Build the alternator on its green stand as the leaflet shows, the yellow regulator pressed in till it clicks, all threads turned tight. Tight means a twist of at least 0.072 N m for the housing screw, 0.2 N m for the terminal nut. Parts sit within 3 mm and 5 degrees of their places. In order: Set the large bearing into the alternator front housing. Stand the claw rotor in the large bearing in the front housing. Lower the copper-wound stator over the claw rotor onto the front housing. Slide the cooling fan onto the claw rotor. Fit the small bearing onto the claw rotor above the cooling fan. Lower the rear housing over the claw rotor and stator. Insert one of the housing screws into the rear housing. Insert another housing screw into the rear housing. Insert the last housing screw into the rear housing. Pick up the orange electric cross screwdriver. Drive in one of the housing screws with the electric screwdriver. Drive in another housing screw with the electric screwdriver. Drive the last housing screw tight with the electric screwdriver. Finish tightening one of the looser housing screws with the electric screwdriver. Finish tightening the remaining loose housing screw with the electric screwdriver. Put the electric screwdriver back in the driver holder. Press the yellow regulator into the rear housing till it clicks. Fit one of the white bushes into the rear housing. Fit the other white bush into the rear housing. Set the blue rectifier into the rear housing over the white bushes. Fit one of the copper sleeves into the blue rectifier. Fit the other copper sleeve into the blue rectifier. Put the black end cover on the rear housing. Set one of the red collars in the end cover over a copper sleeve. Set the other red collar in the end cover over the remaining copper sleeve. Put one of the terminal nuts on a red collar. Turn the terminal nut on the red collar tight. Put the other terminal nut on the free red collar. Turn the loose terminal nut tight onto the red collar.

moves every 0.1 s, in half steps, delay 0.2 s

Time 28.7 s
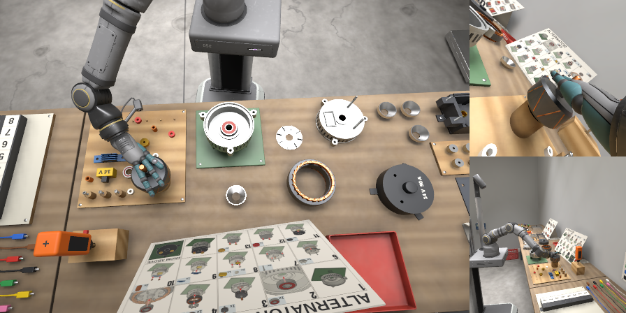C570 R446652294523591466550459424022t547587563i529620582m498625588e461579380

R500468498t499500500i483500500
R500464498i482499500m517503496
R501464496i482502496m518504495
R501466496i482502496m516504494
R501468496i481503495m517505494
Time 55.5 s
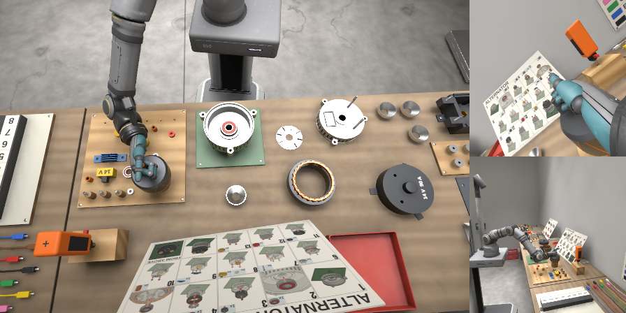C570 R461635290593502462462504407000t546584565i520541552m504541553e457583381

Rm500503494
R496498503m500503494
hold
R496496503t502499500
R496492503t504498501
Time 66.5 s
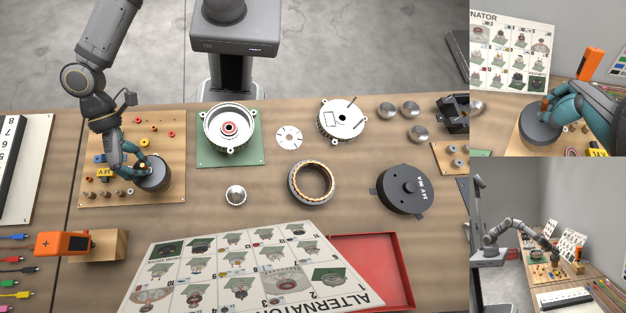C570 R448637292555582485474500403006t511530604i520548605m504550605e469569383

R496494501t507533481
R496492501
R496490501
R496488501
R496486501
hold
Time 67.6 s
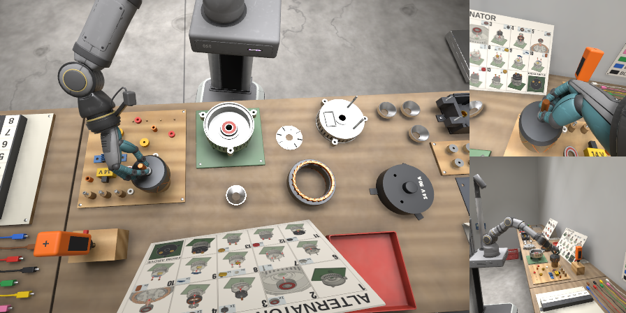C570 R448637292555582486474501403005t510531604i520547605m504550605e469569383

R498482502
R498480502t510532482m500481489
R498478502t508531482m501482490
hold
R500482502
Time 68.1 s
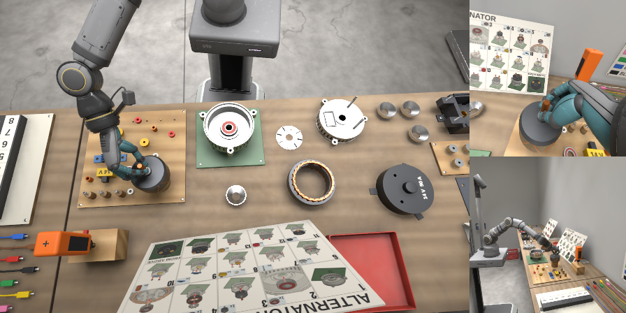C570 R448636291555582486474501403005t509531603i520546605m504551606e469569383

hold
R495480505
hold
R495480505
hold
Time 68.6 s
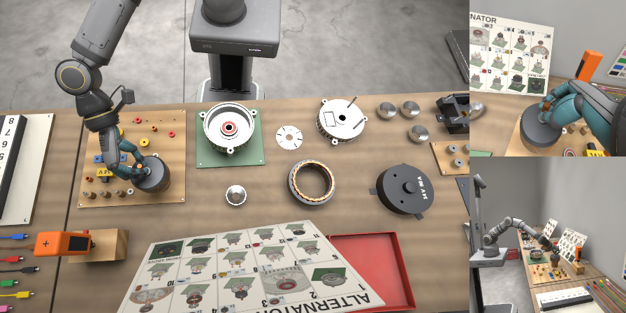C570 R448634291555582486474501403003t509532603i520545604m501551606e469568383

Rt510535478i496483491m503479487
Rt511538473i495481489m503477485
Rt511540472i495479489m502475485
Rm501475484
Rm500474484
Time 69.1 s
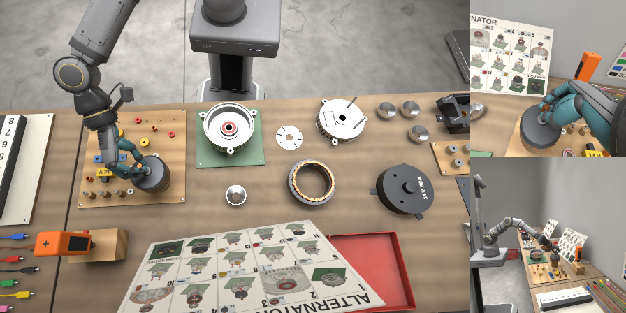C570 R448633292555582486474501403002t508532603i520544604m503551606e469568383

R496490503
R496488503
R496486503t513540471i495480488
R496484503
R496482503498500498500
R496480503
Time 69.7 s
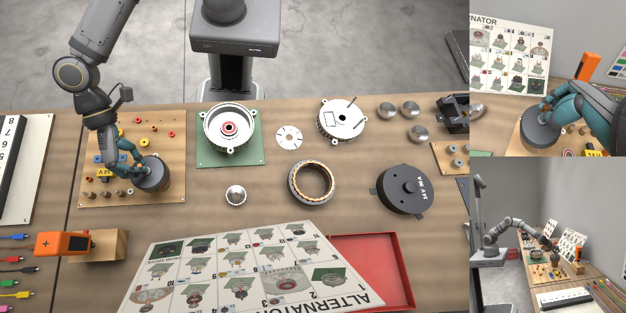C570 R448633292555582486474501403002t507532603i520544605m505551606e469568383

R496480503
R496480503
hold
hold
R494482503
hold
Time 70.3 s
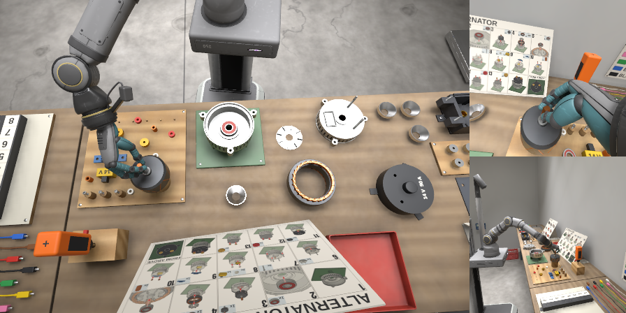C570 R448632291555582486474501403002t505532603i519543604m505551606e469568384

hold
R494490503
R494496503
R494500503
R494500503
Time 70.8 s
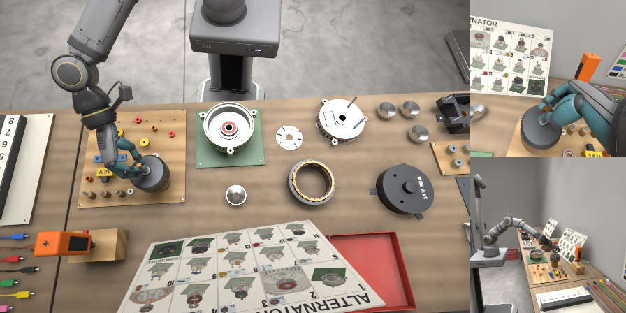C570 R448632291555582486474501403002t505532602i519543604m505551606e469567384

R494498503
hold
hold
R496490503
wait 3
R496488503500500500500
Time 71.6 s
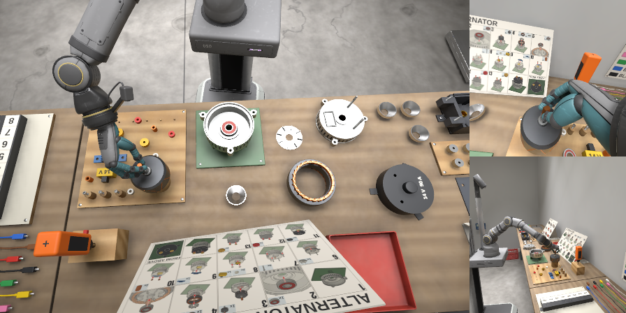C570 R448633292555582486474500403002t505533602i519543604m505551606e469568384

hold
hold
hold
R496488503500500500500
hold
hold
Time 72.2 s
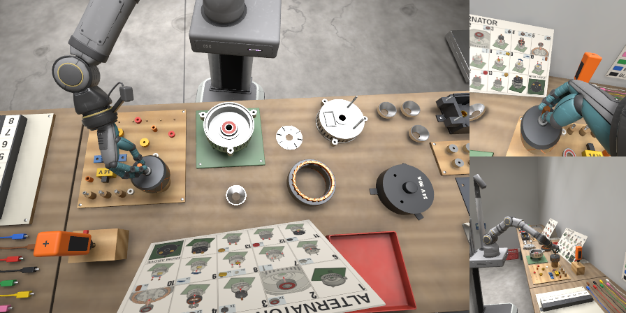C570 R448633291555582486474501403002t504533602i519543604m505551606e469568384

hold
R500498502t512534480i496484492m498478488
Rt505515495i499494497m499491496
Rt500499500i500501500m499500500
Rt500499500m499501500
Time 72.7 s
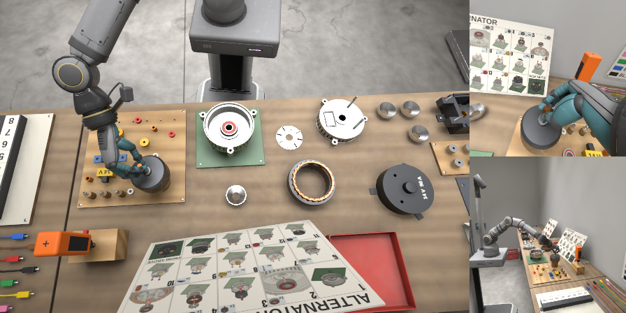C570 R448633291555582486474501403002t504533602i520543604m506551606e470568383

Rt501499500i500502500m500502500
Rt501499499i499501499m501502499
Rt502495500i500504499m500505499
Rt505488501i500511500m500508499
Rt507484502i500518500m500511500
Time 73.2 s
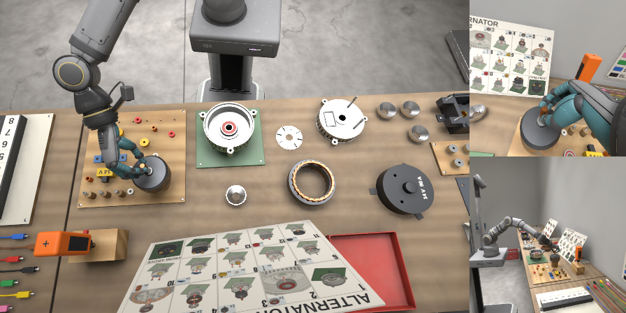C570 R449632291555582486474501403009t504529602i520548605m505554606e470568383

Rt506489502i499518500m500507500
Rt504494501i499509501
Ri500501500m500500499
hold
Rt501500500
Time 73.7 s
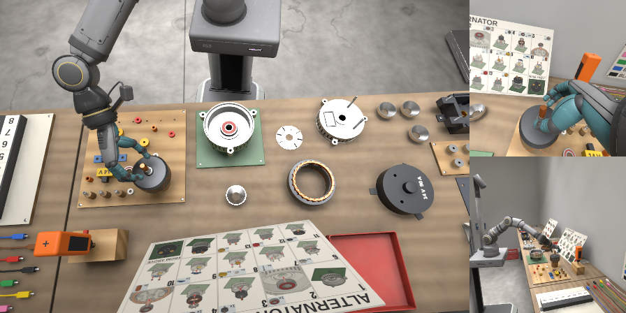C570 R448632292555582486474501403038t512515605i520566605m505564606e469568384

Ri500499500
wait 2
R498504500501500506500
R498508500503500516500
R500510500505500530500
R504506497509500539500
R508504497512500549500
R508502497515500554500
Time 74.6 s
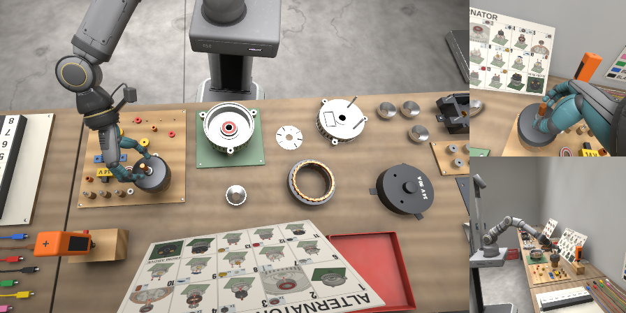C570 R448634292549586487474500403036t512515605i520564605m505564605e471567384

R508502499516500558500
R508502499516500560500
R508502497514500558500
R508504497514500558500
R508506497514500558500
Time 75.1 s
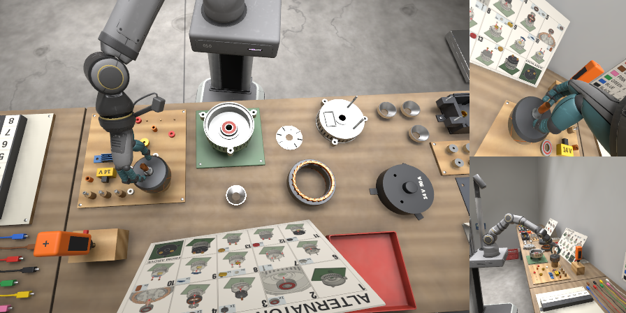C570 R448635292513599497474500403036t512515605i520564605m505564605e483563383

R508506499516500560500
R508506497516500558500
R508504497516500556500
R508506497513500551500
R506504499512500545500
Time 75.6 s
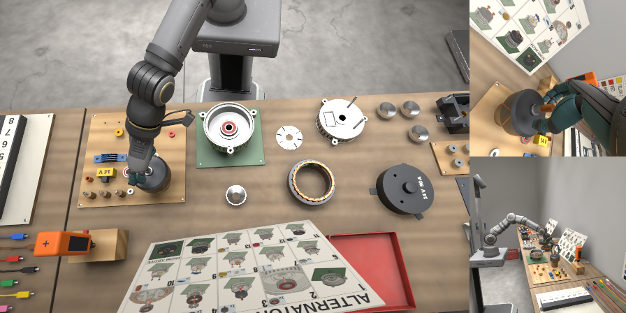C570 R448636291471595507474500403036t512515605i520564605m505564605e501567380

R504504499508500537500
R502504500507500527500
hold
R500500500501500508500
R498500500
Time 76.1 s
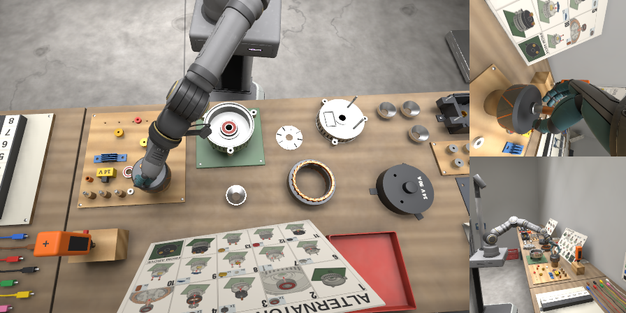C570 R449637291443581514475499403036t512515605i520564605m505564605e515577377

hold
hold
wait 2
R496500501
hold
hold
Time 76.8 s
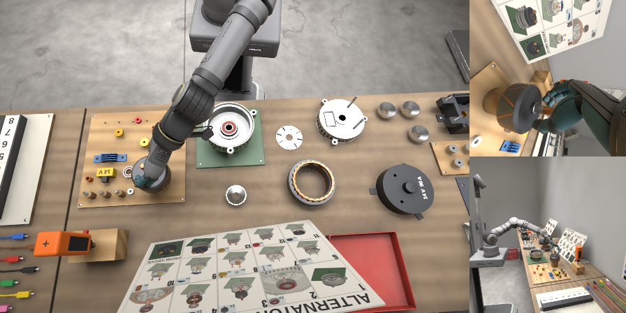C570 R449637291441579515475499403036t512515605i520564605m505564605e516578377

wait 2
R502500500502500500500
R506502499t500503500i500498500m500498500
Rt500505500i500496500m500495500
R504502499t500505500i500496500
Rt500505500i500496500m500496500
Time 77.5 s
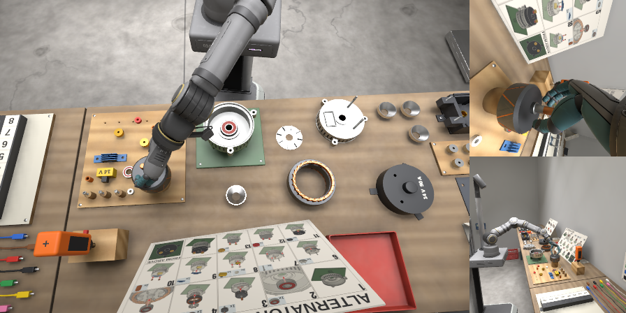C570 R449637291441579515475500403036t512515605i520563605m505563605e516579377

Rt500504500i500496500m500496500
Rt500504500i500496500m500496500
Rt500505500i500496500m500496500
Ri500496500m500496500
Rt500504500i500496500m500496500
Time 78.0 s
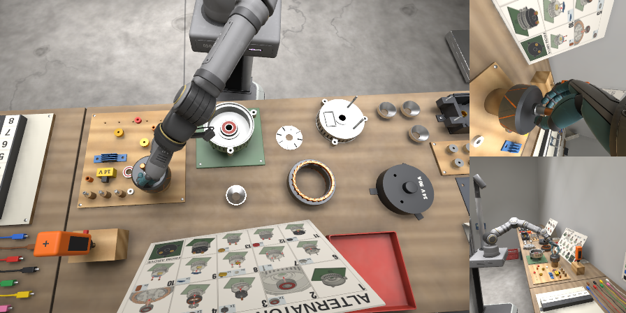C570 R449637291441579515475500403023t513521605i520557605m505557605e516579377

Rt500505500i500496500m500496500
Rt500505500i500496500m500495500
Rt500505500i500496500m500495500
Rt500500499i500495500m500499500
Rt502518493i499493497m500493496
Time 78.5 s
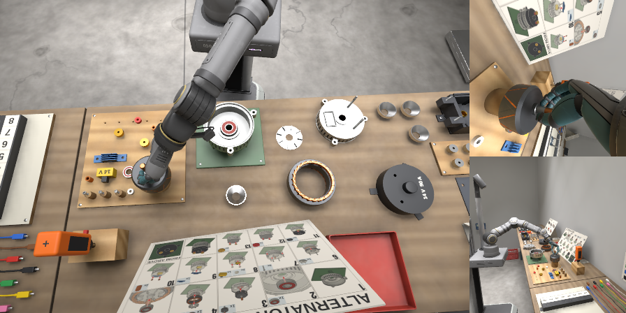C570 R449637291441579515475500403011t513527605i520552605m505551605e516579377

Rt505534482i497485493m499485491
Rt507544469i496478488m498478486
Rt507542470m499479487
Ri496476488m499479487
Rt507541471
Rm499478486
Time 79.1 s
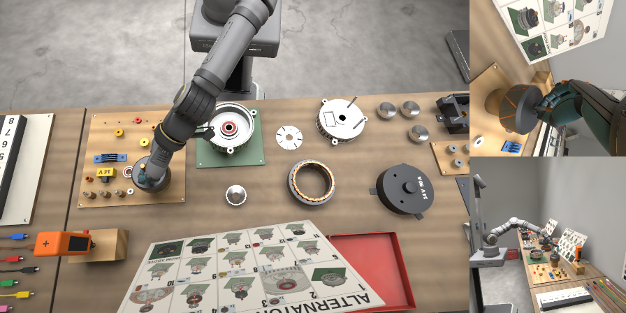C570 R450637291441579515475500403006t513531604i519551605m505549605e516579377

hold
hold
R500498498
R500496498
R500494498502500500500
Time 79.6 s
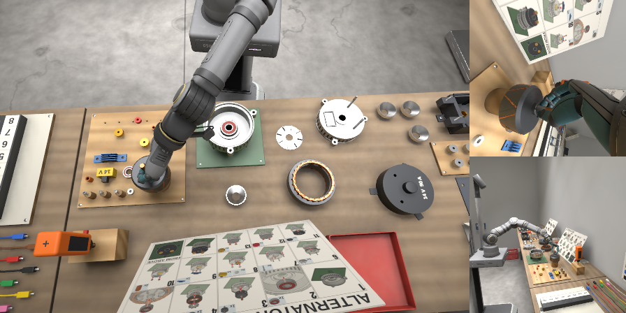C570 R449637291441579515475500403006t514531604i519550605m505549605e516579377

R500492498
R500488498
R500484498
R500480498e504500501
R500478500t504540472
R502478500
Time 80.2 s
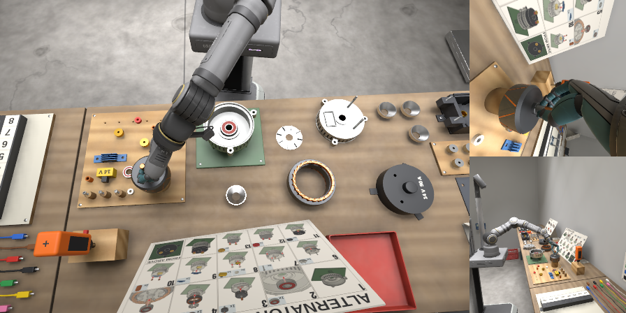C570 R449637291441579516474501403005t515531604i520551605m505549605e516578377

R502476500t504540471i496476488
R502476500
R500478502
Ri495475487m499484488
hold
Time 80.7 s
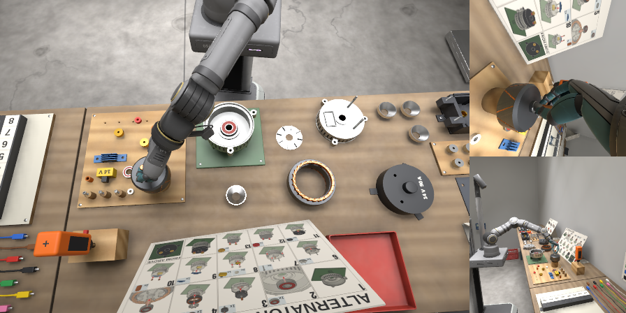C570 R449635291441579516474501403003t521533603i521552606m505544604e516578377

hold
hold
R502490498
R502496498
R502502498
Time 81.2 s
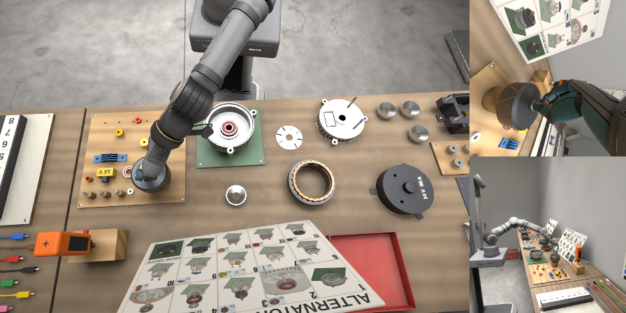C570 R449634291441579517474501403000t525537602i521554606m504543603e516578378

R504508497t495532476
R504510497
R503510495
hold
hold
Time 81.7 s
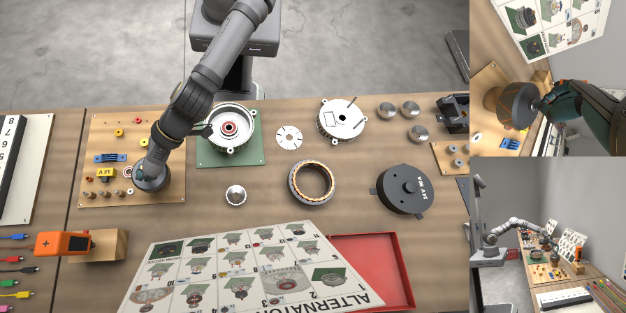C570 R449635292441579516474501403000t527539600i520554606m504542602e516578377

hold
R500502498500500500500
hold
Rt493532477
R500502498
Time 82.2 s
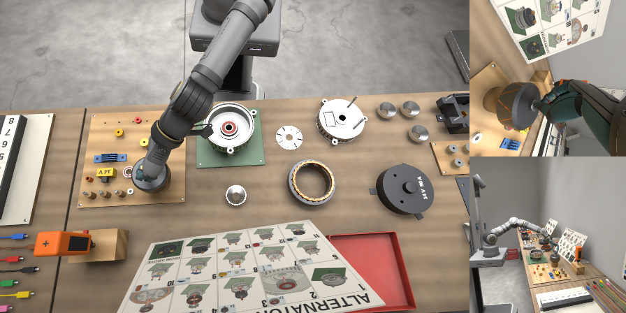C570 R449635292442580516474501403000t527539600i520554606m504542602e516578377

R500500498500500500500
hold
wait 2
Rt495525485i497480492m500491494
Rt497507497i499494498m500497498
Rt500499500i500501500m500501500
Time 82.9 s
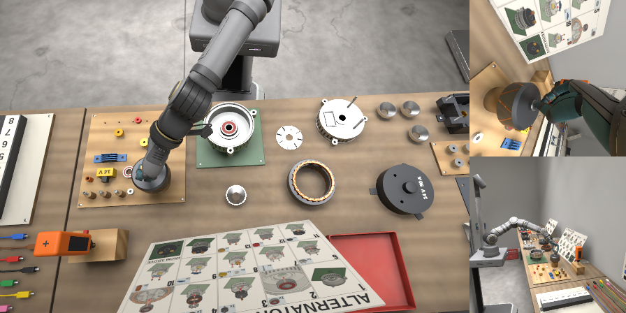C570 R449635292443580517474501403000t527539600i520555606m504542602e516578377

Rt500499500i500501500m500501500
R500502500t499498500i500502500m500502500
Rt499499500i500503500m500502500
Rt495492501i500506499m500508500
Rt491482503i500509499m501517501
Rt486476502m501521500
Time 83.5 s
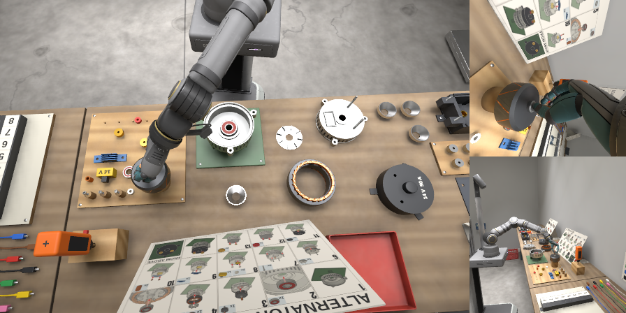C570 R448635291442580516474501403004t528535601i520558606m504546604e516578377

Rt488483502i500504500m502516501
Rt493493501i500499500m501506501
Rt497500501m500499501
Rm500497501
hold
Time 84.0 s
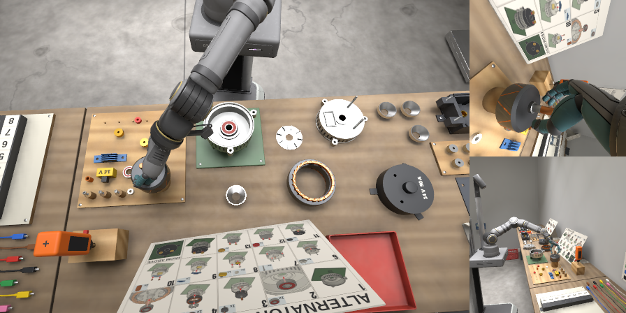C570 R449635291442580516474501403039t514513604i520565605m506566605e516578377

hold
R500504500499494496500t499501500i500499500
R502506498497488494500m500499500
R500506500496480487500
R498504502496476478500
R496500503497468470500
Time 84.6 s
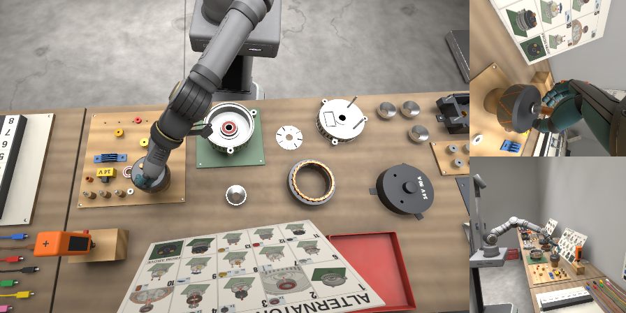C570 R449636291443581514477501403035t513515605i520563605m505563605e515577378

R494498503496464466500
R494496503498460464500
R496492501500460462500
R496492501502460461500
R494492499504460463500
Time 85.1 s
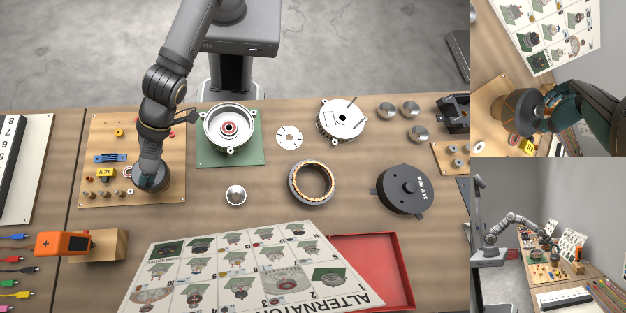C570 R449637291458591502499501400034t512515605i520563605m505563605e498564382

R494494499506460462500
R494496499506462464500
R494498499509466468500
R494500501508472474500
R496500501508478478500
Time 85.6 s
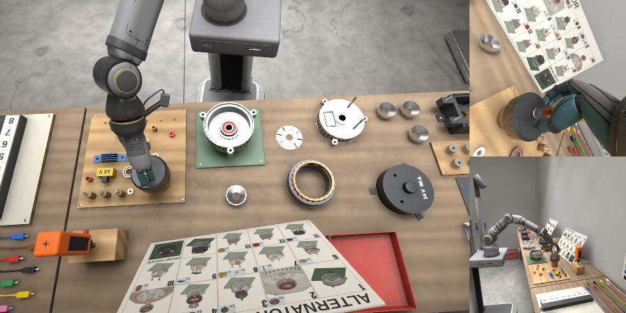C570 R449636291483598496527501404034t512515605i520563605m505563605e476563385

R498500500506484485500
R500500498505490491500
R500500500501496496500
R500500500
hold
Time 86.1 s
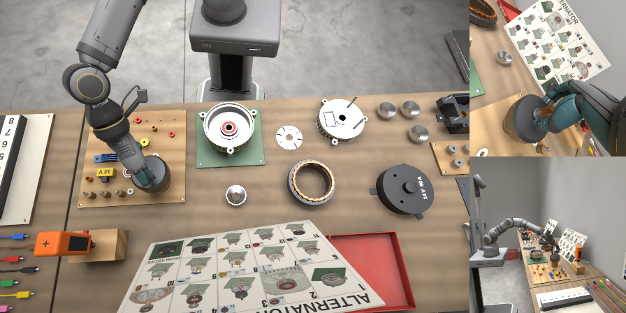C570 R449636291497600499542500409034t512515605i520563605m505563605e469570382

hold
R498506502502500498500
R494508503501500496500t500503500i500497500m500497500
R494508503t500505500i500495500m500495500
Rt500505500i500495500m500495500
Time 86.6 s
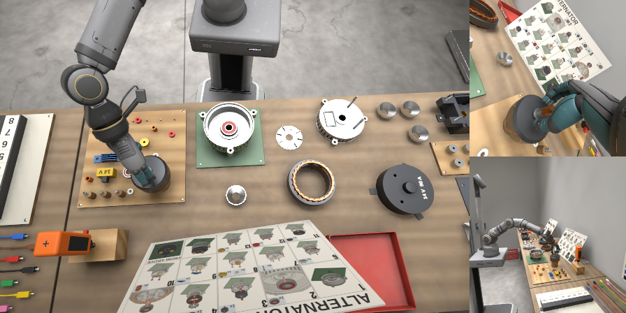C570 R449636291499600500543500410034t512515605i520563605m505563605e469570382

Rt500505500i500495500m500495500
Rt500505500i500495500m500495500
Rt500505500i500495500m500495500
Rt500505500i500494500m500495500
Rt500505500i500494500m500495500
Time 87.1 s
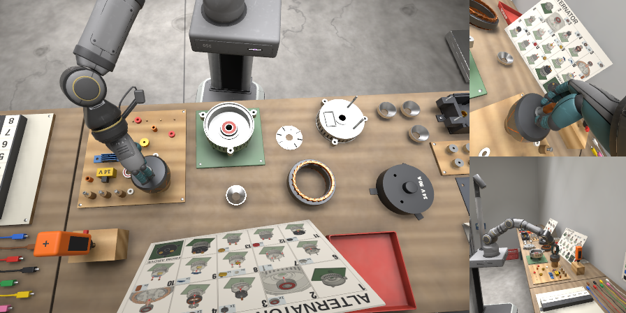C570 R448638291500600500543500410020t513522605i520555605m505555605e468571382

Rt500505500i500494500m500495500
Rt500505500i500494500m500494500
Rt500506500i500498500m500500499
Rt501509497i499495498m500495497
Rt503525488i497488494m499487493
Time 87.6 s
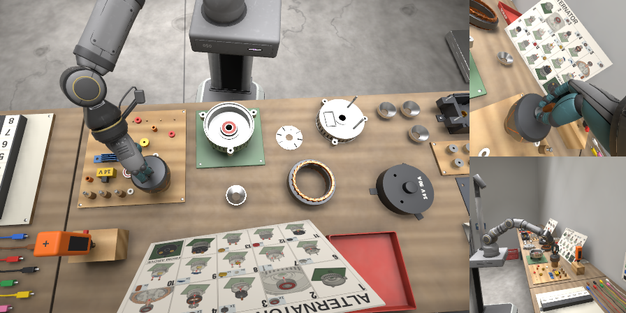C570 R448637291500600500543500410009t513528605i521549606m505550606e468571382

Rt505537477i495480490m498480489
Rt506539474i495479489m498478487
Rm498478487
hold
Rm498477486
hold
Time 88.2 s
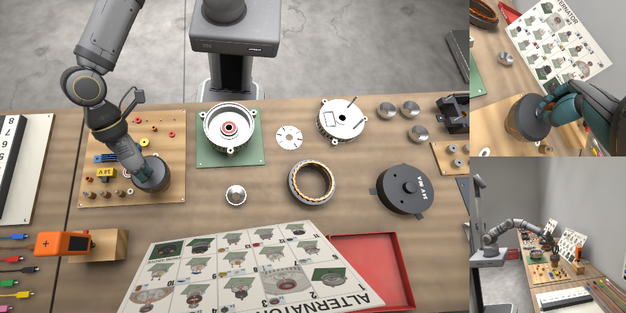C570 R448638292500600500543500410004t513531604i520546605m505550605e468571382

hold
hold
hold
R498494498
R498492498
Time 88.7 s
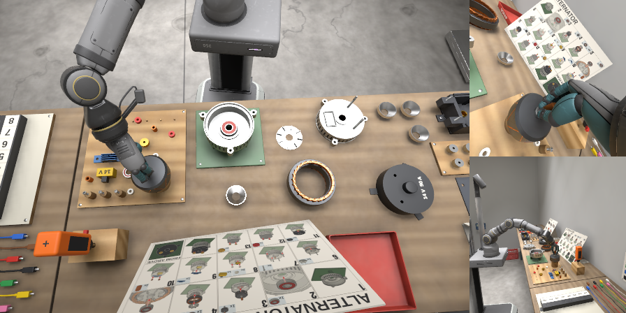C570 R448638292500600500543500410004t513531604i520546605m505550605e468571382

R498490498
R500486500
R500482500
R500478500
R500476500
R500474502t505536476m498476485
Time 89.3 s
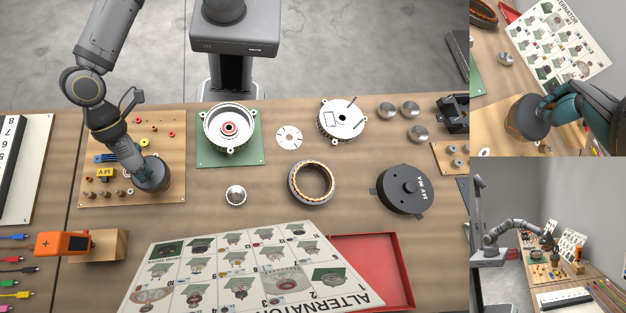C570 R448637291500600500543500410004t513532604i520546605m505550606e468571382

R498476502t501534478i496483491m498474484
R490490504t502527480m498484489
R489494506t503524482m499487491
R489494508t504523483i495479489
Rt504523483i494478488m499486491
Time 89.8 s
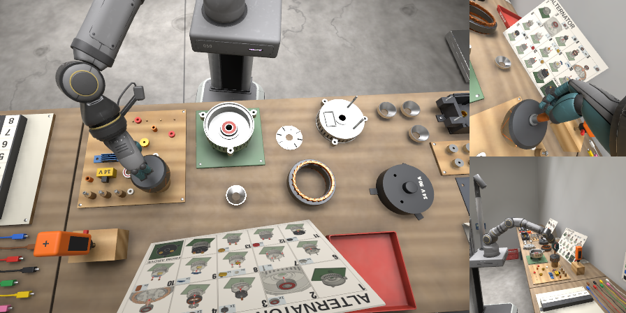C570 R450633290500600499543499410000t514545598i520546605m505541602e469570382

R497500507t505521484i495481489m499487492
R499500504t505520485
Ri494481490m499492495
Rm499493496
hold
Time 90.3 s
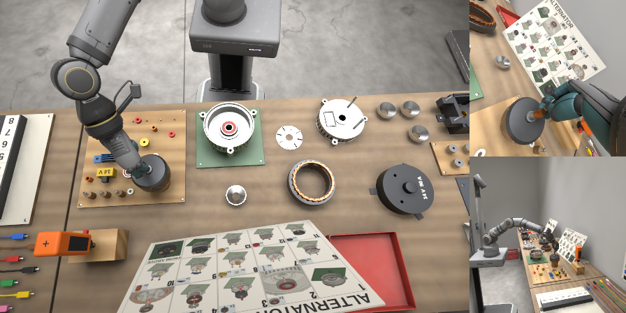C570 R448632291500600499543499410000t514551596i520542604m504534598e468570382

Rt504518486m499493496
R500498502500500500500
Ri493480489
Ri494481489m499493495
Rt503518486
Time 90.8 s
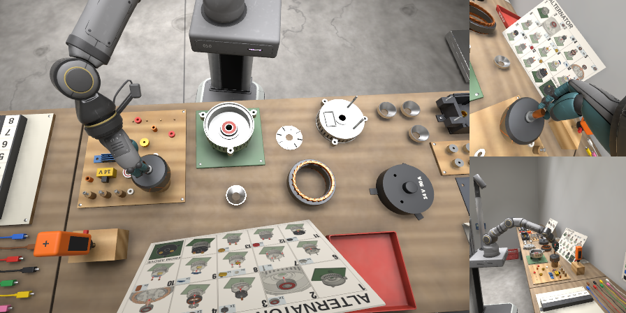C570 R448632291500600499543499410000t514551596i520542605m504534599e468570382

Ri495482488
Rt503516488i496483489m498495496
R499496504t501511493i497487491m498499498
R499488504t500504498i499491494m499502500
R499476504t498497503i501494496m499507503
R499468504t497489507i502498498m499510505
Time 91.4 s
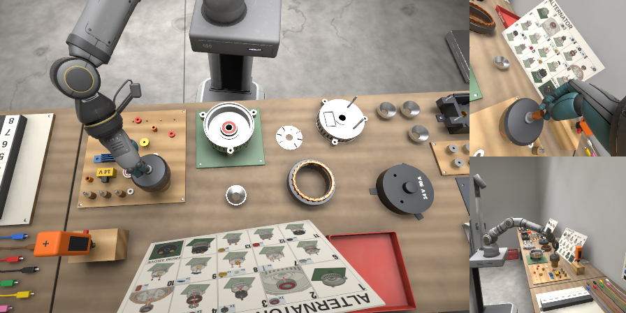C570 R448631290500600499543499410000t514552596i519542603m504532597e468570382

R498472502t497481509i501505501m499511505
R500482500i502506502
R500494500t498487505
hold
hold
